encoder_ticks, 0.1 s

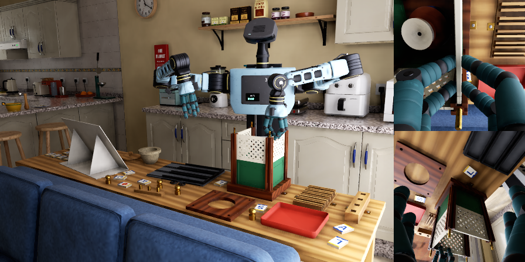R joints 106 73 -87 112 -68 98 34, 409 -275 340, -3 21 -98, -99 -16 0, 112, tips 19 -65 131, 19 65 131, -19 66 131, -19 -66 131. L joints 110 33 -107 109 105 -78 -40, 421 78 248, -1 -3 -100, 38 93 -3, 0, tips 18 7 131, 19 -9 131, -19 -9 131, -19 8 130. Torso joints 719. Base. Camera 1811 119 556, -95 -25 -20, -25 97 -2
3256,2875,1054,3322,1270,3166,2433,112,19,-65,131,19,65,131,-19,66,131,-19,-66,131,3304,2424,828,3291,3245,1164,1592,0,18,7,131,19,-9,131,-19,-9,131,-19,8,130,719,0,0,2048

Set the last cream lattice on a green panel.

3211,2824,1031,3292,1227,3131,2353,91,19,-54,131,19,54,131,-19,54,131,-19,-54,131,3304,2423,829,3289,3246,1164,1591,0,18,8,131,19,-10,130,-19,-9,131,-19,9,130,719,0,0,2048
